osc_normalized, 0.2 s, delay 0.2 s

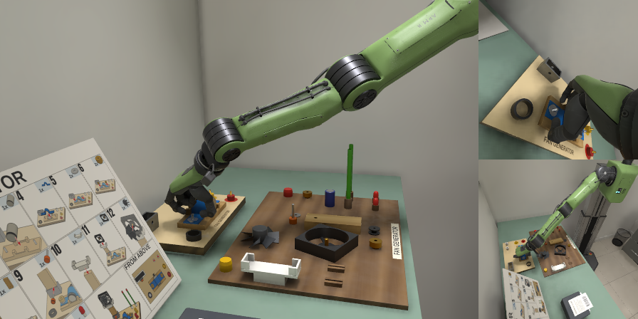R 374 -711 46, -30 -4 -95, 15 -99 0, 22, tips 17 21 107, 17 73 108, 6 44 74, -10 41 66. Base. Camera 1091 -115 428, -81 -53 -27, -54 84 -3

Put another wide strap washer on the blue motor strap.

[0.028, 0.007, 0.088, -0.003, 0.015, -0.007, 0.54, 0.000, 0.000, 0.000, 0.000, 0.000, 0.000, 0.000, 0.000, 0.000, 0.000, 0.000, 0.000, 0.000, 0.000, 0.000]
